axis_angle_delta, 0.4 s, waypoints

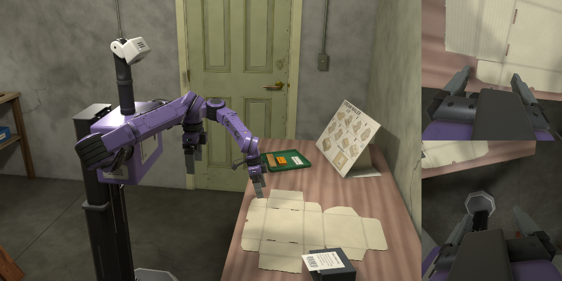R 392 -261 1147, 0 0 -100, 0 -100 0, 94. L 595 58 885, 25 -5 -97, -1 -100 5, 94. Base. Camera 720 -1456 1736, -20 90 -38, 98 21 -3

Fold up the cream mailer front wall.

right position: 11.9 1.1 -10.1; rotation: 0.27 -0.90 -0.36 8.1
left position: 0.3 0.1 0.0; rotation: -0.23 -0.88 0.42 1.8
base: 0.0 0.0 0.0
